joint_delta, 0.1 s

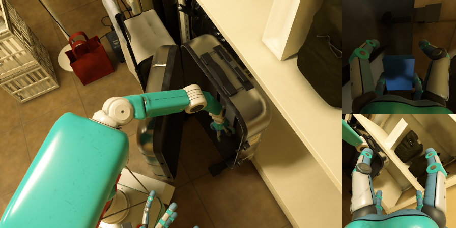R joints 68 22 -14 137 57 -71 114, 403 20 941, 32 95 -7, 95 -32 -5, 126, tips 0 -73 123, 72 0 123, 0 72 123, -72 0 123. L joints 65 50 -148 47 -136 -19 8, 421 570 256, 18 -2 -98, -2 -100 2, 98, tips 0 60 123, 59 0 123, 0 -52 124, -52 0 125. Torso joints 146. Camera 512 -45 1724, -24 38 -89, 93 34 -11

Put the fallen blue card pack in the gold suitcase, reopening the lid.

L501500500501500501500487t500502500i503500500m500523500r523500500
